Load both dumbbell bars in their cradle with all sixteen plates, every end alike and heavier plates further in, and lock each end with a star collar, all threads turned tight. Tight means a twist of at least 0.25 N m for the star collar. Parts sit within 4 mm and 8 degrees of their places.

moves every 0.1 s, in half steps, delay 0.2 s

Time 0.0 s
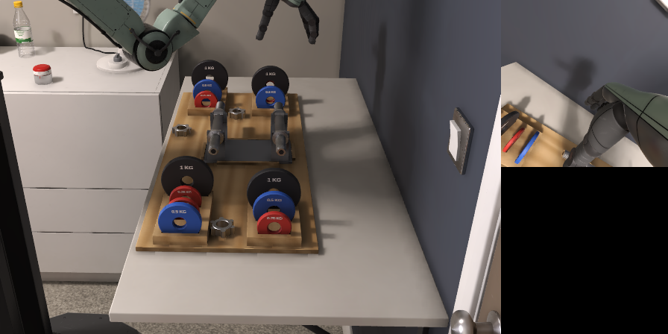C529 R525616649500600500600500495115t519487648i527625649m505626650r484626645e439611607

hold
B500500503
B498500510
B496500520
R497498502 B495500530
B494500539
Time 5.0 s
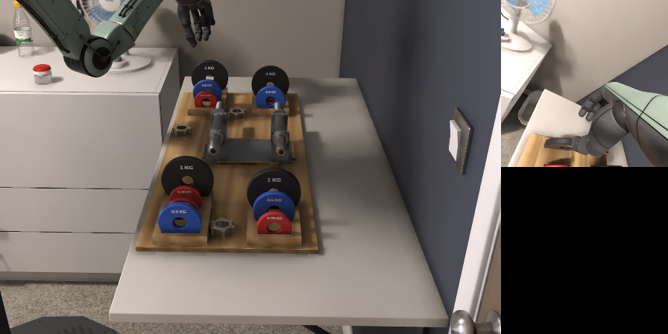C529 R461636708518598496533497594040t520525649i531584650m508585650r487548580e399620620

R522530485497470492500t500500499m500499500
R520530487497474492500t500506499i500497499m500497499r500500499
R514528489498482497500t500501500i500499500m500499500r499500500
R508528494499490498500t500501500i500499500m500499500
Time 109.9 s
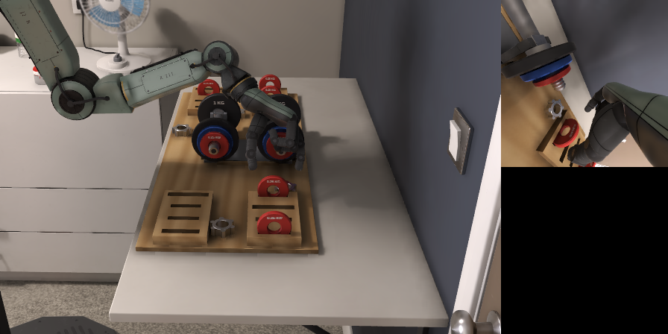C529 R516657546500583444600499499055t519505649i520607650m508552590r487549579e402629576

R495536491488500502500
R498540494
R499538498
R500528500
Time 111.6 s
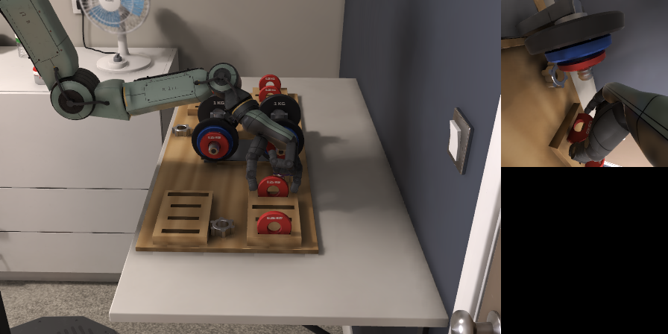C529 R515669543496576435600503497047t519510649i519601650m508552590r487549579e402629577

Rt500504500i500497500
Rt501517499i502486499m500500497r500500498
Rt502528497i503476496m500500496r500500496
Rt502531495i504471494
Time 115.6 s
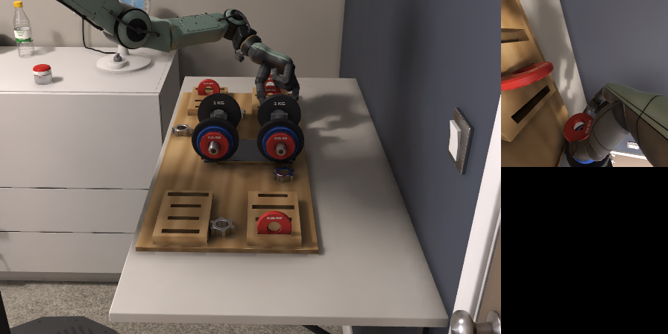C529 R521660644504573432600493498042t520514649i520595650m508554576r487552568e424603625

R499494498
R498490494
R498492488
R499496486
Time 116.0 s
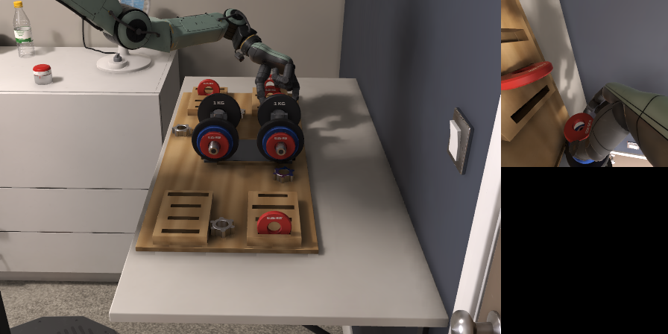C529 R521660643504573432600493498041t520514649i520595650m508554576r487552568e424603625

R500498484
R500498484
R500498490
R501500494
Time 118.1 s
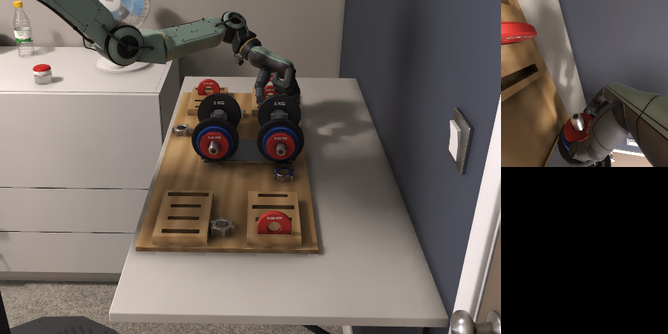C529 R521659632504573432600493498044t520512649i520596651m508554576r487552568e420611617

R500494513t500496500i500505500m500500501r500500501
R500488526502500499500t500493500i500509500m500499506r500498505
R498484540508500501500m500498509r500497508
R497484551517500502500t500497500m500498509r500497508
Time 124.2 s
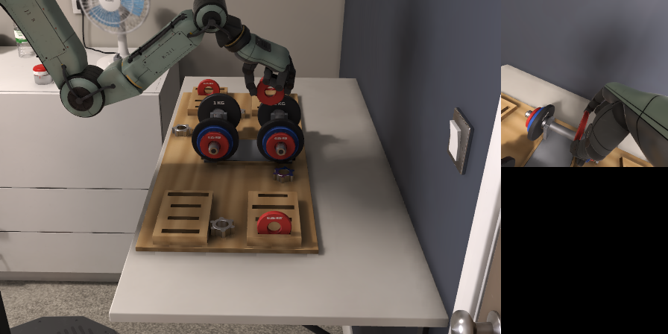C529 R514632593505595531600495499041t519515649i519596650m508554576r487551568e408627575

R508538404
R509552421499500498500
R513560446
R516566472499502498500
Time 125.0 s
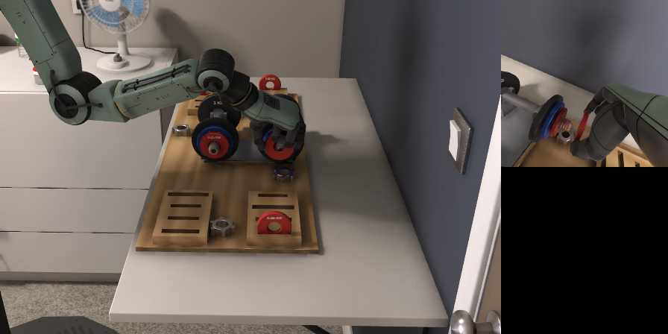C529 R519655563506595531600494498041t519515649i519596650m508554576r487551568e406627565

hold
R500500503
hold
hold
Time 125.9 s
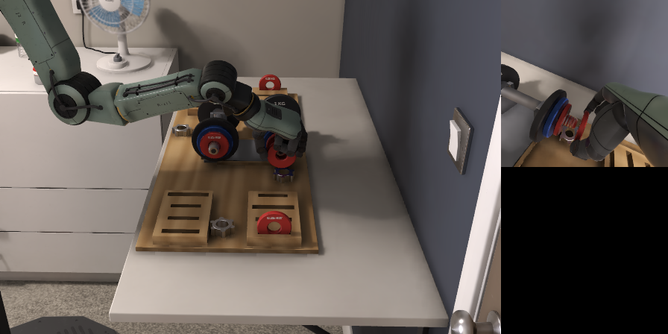C529 R520660565507595531600493498041t519515649i519596650m508554576r487551568e405628566

R501498507
R498498514
R499498518
R501498517
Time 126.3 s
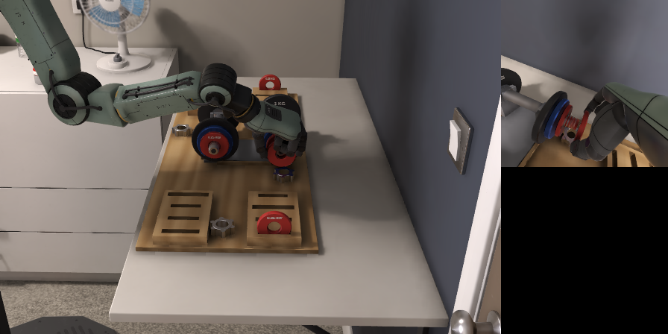C529 R520660566507593535600493499041t519515649i519596650m508554576r487551568e405627566

R500498510
hold
hold
R501496507
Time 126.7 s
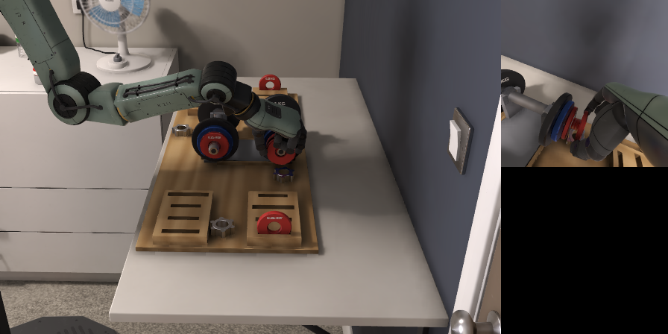C529 R520660569507593535600493498041t519515649i519596650m508554576r487551568e404628567

R500496516
R500496523
R500498526
R500498523
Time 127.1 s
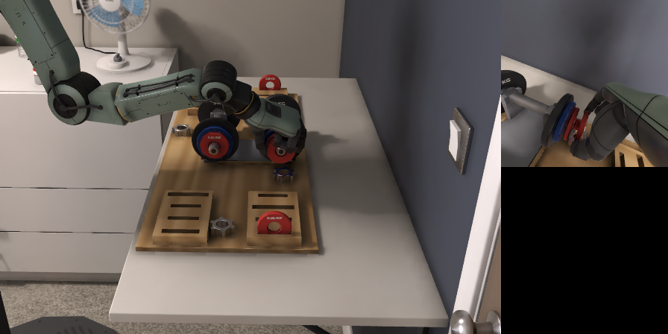C529 R520660571507593535600493499041t519515649i519596650m508554576r487551568e404628568

R500496516
R501496507
hold
hold
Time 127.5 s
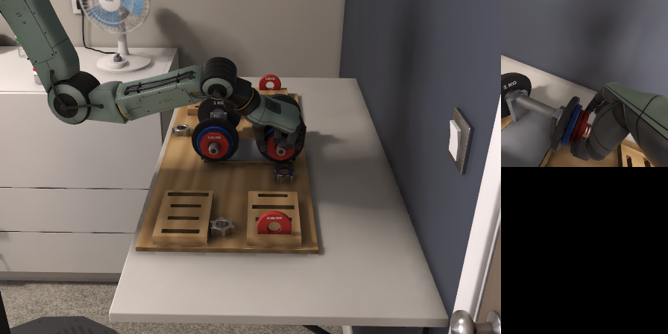C529 R520660575507594535600493498041t518515648i518596650m508554576r487551568e403628569

R499498506t504524497i504477497
Rt501508500i501492500
Rt500499500i500501500
R500496503
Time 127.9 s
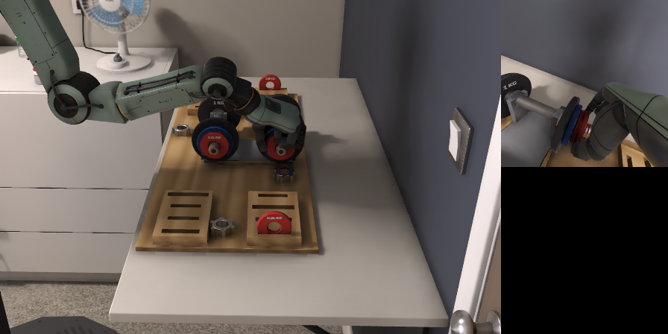C529 R520660575507594535600493498041t517515648i518596650m508554576r487551568e403628569

R499498498t501500500i500501500
R499498493t501500500
R499496486t501498500i500503500
R499490476t501495500i501506500m500499504r500499503
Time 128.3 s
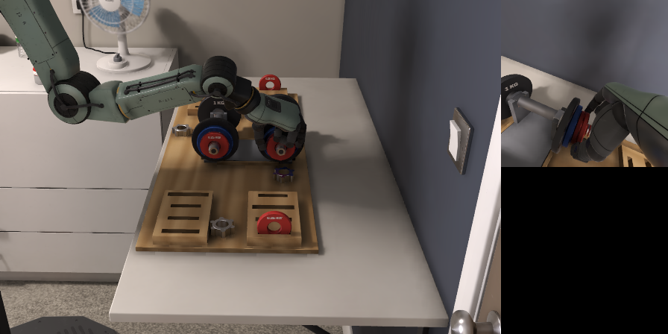C529 R520659576507593535600493498045t517512649i518598650m508554576r487551568e404628569

R498484456496500501500t501492500i501508500m500500507r500498507
R499480437488500502500t501495500m500500507r500497508
R497480426478500502500t501498500m500500507r500498507
R496482424470500501500m500499506r500499505
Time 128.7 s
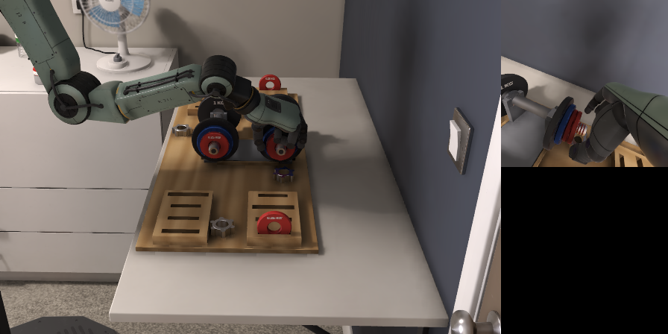C529 R520657570507594534600493499052t518508649i519604650m508553580r487550571e405628567

R492488429466502502500m500499505
R493494437464502503500r500500502
R495496443464502503500
R496498447466502502500m500500501
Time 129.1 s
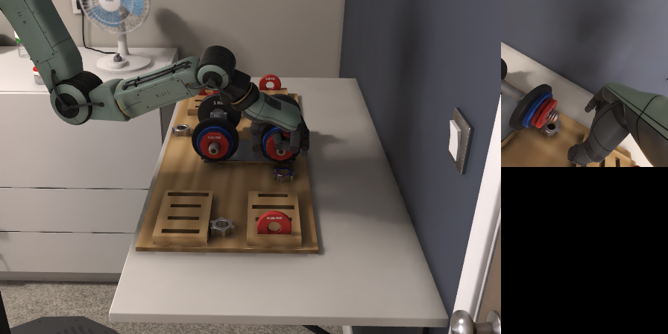C529 R519654552506599514600494499055t519506649i519607650m508552588r487548579e407626564

R496500450466500502500
R495502453464500503500
R495504455464502503500
R496508457464502503500
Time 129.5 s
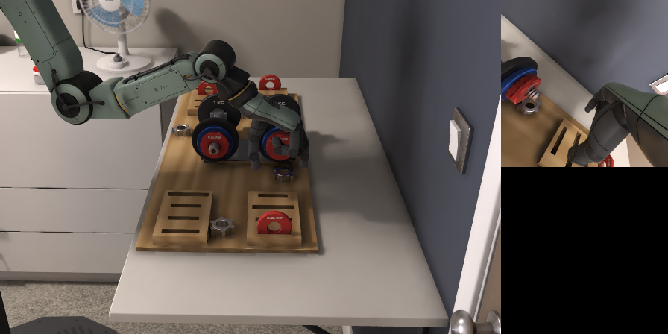C529 R517653538505599488600495500055t519505649i519607650m508552590r487548579e407626565

R496510457466502502500
R495510458466502502500
R494512461466502502500
R496514463466500502500
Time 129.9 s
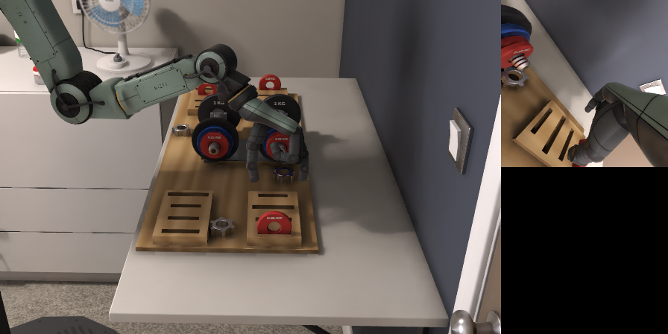C529 R516654527502593462600497499055t519505649i519607650m508552590r487548580e406627566

R496518460464500503500
R494520461466502502500
R494522464467502501500
R497524467468500502500
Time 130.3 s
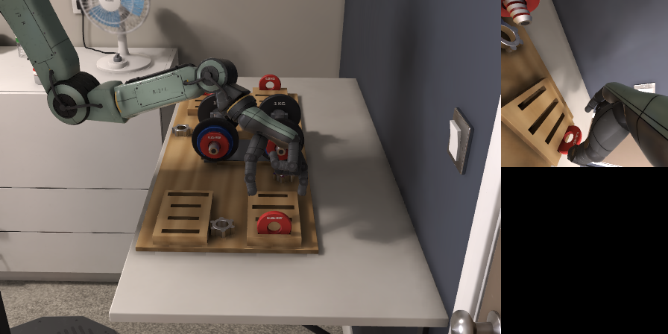C529 R515656518501582442600499499055t519505649i519607650m508552590r487548580e404628568

R497522474476500501500
R499522483484500500500
R498530488
R498538494
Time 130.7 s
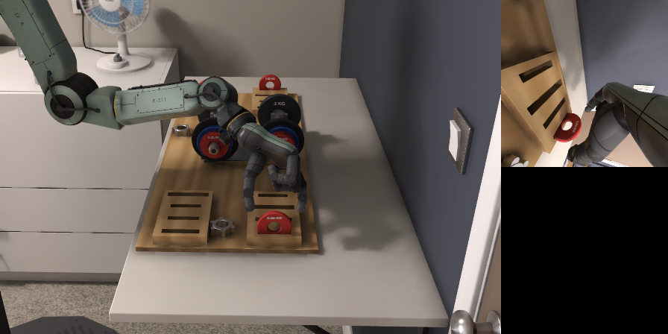C529 R514661508498564423600500498055t519505649i519607650m508552590r487548580e401629569

R498536497
R500528500
R500514500
hold
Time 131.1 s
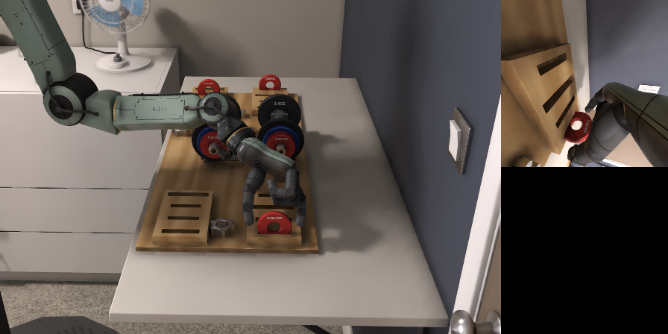C529 R514668507498562421600500498055t519505649i519607650m508552590r487548580e401629569

hold
Rt500504500i500498500
Rt500506500i500496500
hold
Rt500505500i500496500
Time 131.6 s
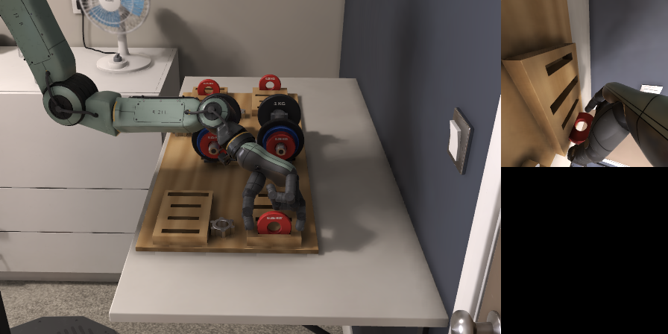C529 R514670507499562421600500498055t519506649i519607650m508552590r487548580e401629569

Rt500504500i500496500
Rt500504500i500496500
Rt500499500i500495500
Ri500495500
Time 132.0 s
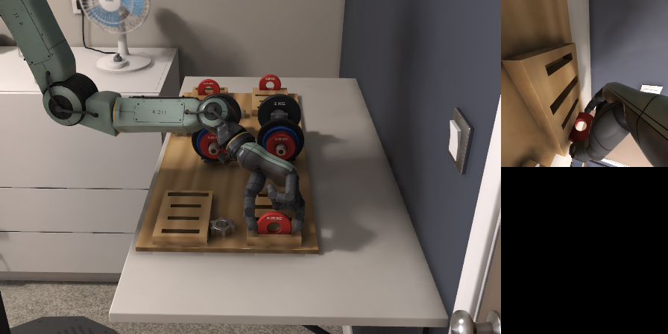C529 R514670507499562421600500498045t519512649i519601650m508552590r487548580e401629569

Rt500501500i500499500
Rt501513499i502490499m500500498r500501498
Rt502524497i503479497m500499496r500500496
Rt502531495i503471495
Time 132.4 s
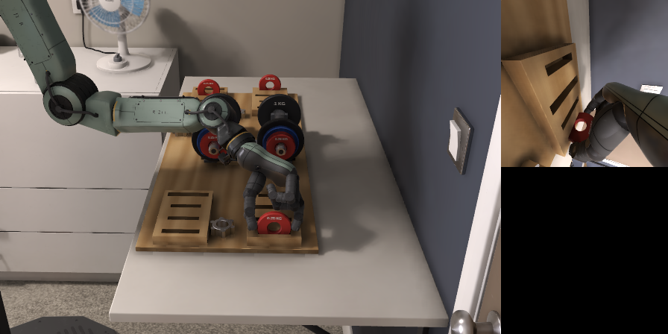C529 R514670507499562421600500498044t519512649i519598650m508552590r487548579e401629569

R500494500i503472495m500500496r500500496
R501480502t502532495i504469494m500500496r500500497
R501464502m500500496r500500497
R499454506i503469494m500500496r500501497
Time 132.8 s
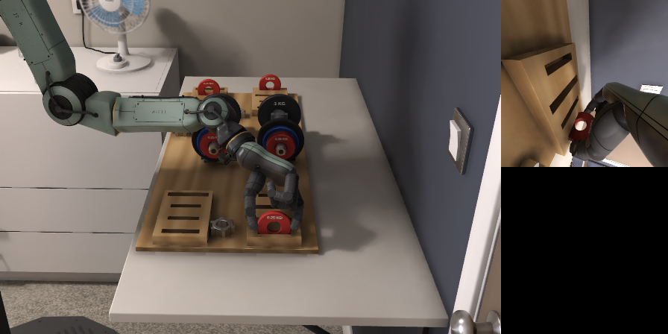C529 R514669506499562421600500498040t520515648i520596650m508552585r487548574e401629569

R496450521
R494450543m500500496r500501497
R492452567
R492454586499500498500m500501497r500501497
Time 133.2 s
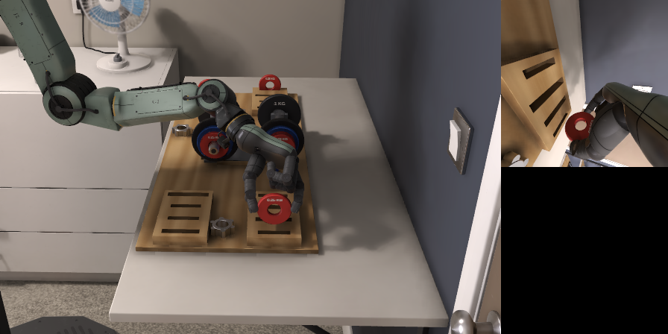C529 R514659510499562422600500499040t520515649i519596650m508552580r487549571e400629570

R489458598
R487462602
R487464602t501531494m500501499r500501499
R488468601500502500500
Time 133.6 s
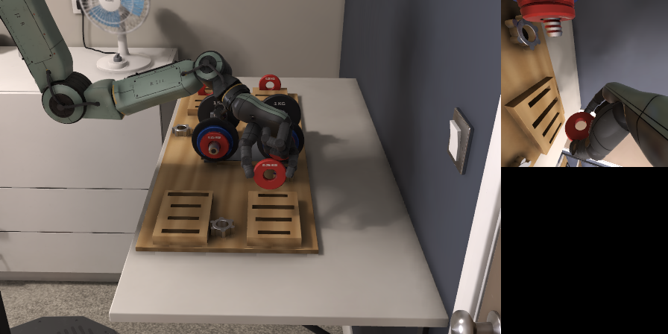C529 R511650529500562421600499499040t521515649i519596650m508553577r487550568e398631575

R488472604499502498500
R489474606
R488478604
R488480607502500499500
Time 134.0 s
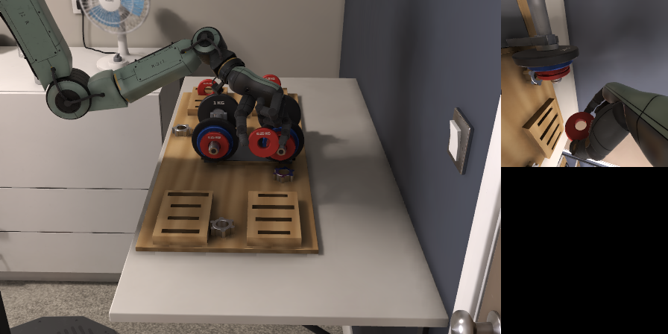C529 R509643552500561421600498499040t521515649i519596650m508554576r487551567e397631581

R488482607
R488484607
R489488608500502500500
R489492608
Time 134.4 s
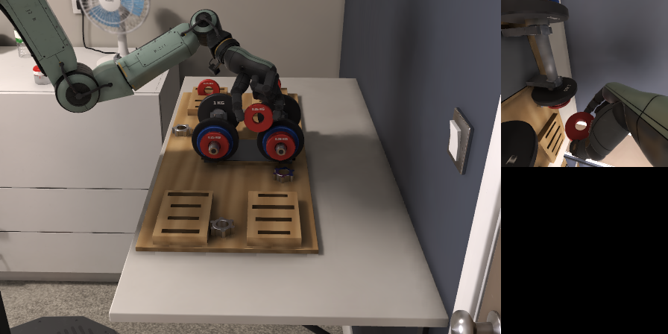C529 R506639576501562421600497499040t521515649i519596650m508554576r487551567e399630588

R488494610
R486498608500500497500
R485500606
R485504606
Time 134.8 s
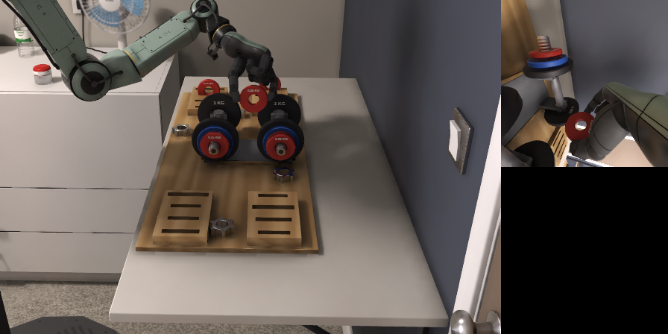C529 R504638597501561421600496498040t521515649i519596650m508554576r487551567e402627598

R482510606t500531494
R480516603502500499500
R474524600
R469532596502500499500
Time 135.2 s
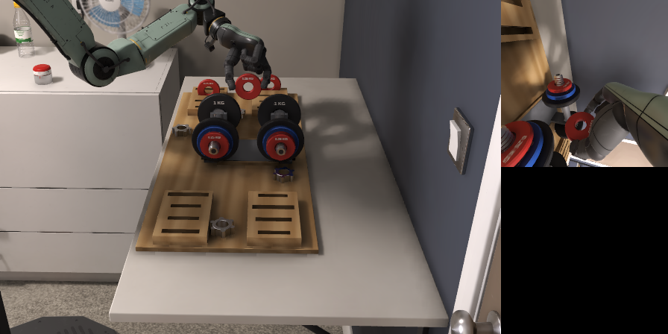C529 R499640624502561421600495498040t520515649i519596650m508554576r487551567e405622610

R464540580
R459548558502500499500
R455552533
R452554510
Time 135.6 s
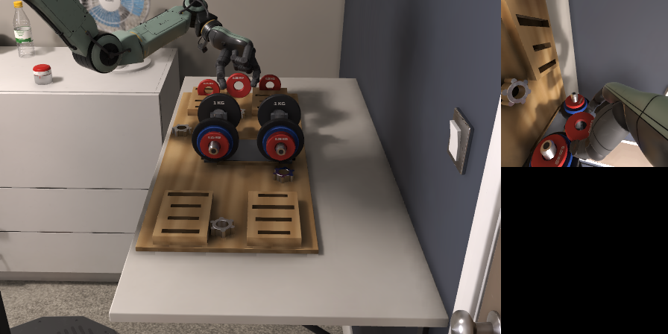C529 R492648643503561421600493498040t520515649i519596650m508554576r487551567e405617620

R458548495
R473532491
R485516494
R495506497
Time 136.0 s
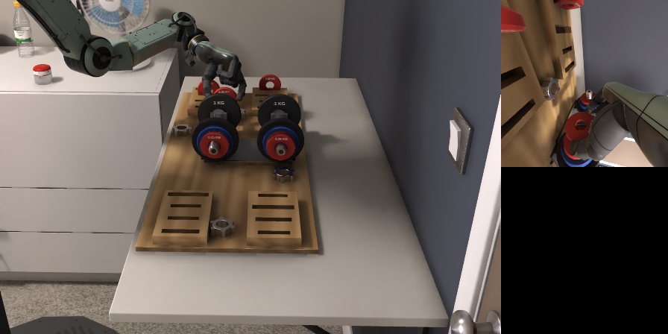C529 R483659645503561421600493498040t520515649i519596650m508554576r487551567e400620620

R499502498
hold
hold
hold
hold
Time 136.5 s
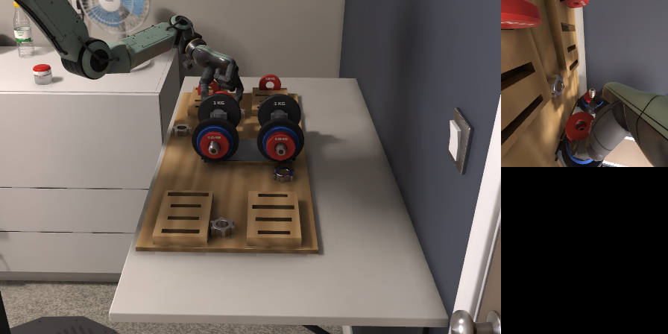C529 R482661645503561421600493498040t520515649i519596650m508554576r487551567e398621619

R496498495
R495496491
R496496485
R499496483
R500498484
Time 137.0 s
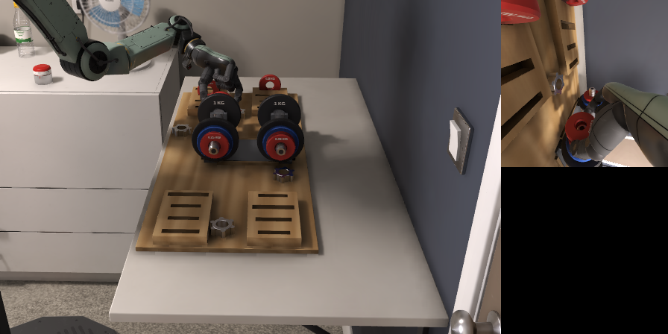C529 R481660643503561421600493498040t520515649i519596650m508554576r487551567e397622618

R500500487
R499500493
hold
hold
